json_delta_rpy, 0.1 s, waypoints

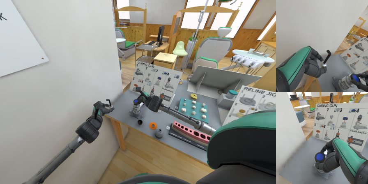R 503 -176 148, 44 47 -76, 74 -67 1, 24, tips 16 19 124, 15 70 126, 6 44 66, -10 41 59, -22 40 53. L 479 1 179, 44 -70 -57, -85 -53 -1, 9, tips 15 -31 124, 15 -65 125, 7 -45 65, -10 -42 58, -22 -41 53. Base. Head -20 40. Camera 86 -29 611, 71 -26 -65, -34 -94 0

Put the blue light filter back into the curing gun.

{"right": {"position": {"x": 0.0, "y": 0.0, "z": -0.4}, "grip": 0.23, "thumb": {"thumb_x": 0.0, "thumb_y": 0.3, "thumb_z": -0.1}, "index": {"index_x": -0.4, "index_y": 0.2, "index_z": -0.2}, "middle": {"middle_x": 0.0, "middle_y": 0.0, "middle_z": 0.1}, "ring": {"ring_x": -0.1, "ring_y": 0.0, "ring_z": 0.0}, "little": {"little_x": 0.3, "little_y": 0.0, "little_z": 0.1}}, "left": {"position": {"x": 0.6, "y": -0.8, "z": -0.2}, "rotation": {"roll": -0.1, "pitch": 0.1, "yaw": 0.3}, "grip": 0.00, "thumb": {"thumb_x": 0.2, "thumb_y": -6.0, "thumb_z": -1.1}, "index": {"index_x": 1.1, "index_y": 6.3, "index_z": -1.1}, "middle": {"middle_x": -0.1, "middle_y": -0.2, "middle_z": -0.5}, "ring": {"ring_x": -0.1, "ring_y": 0.0, "ring_z": -0.1}, "little": {"little_x": 0.4, "little_y": 0.2, "little_z": -0.3}}, "base": {"forward": 0.1, "left": -0.1, "turn_left": 0.0}}
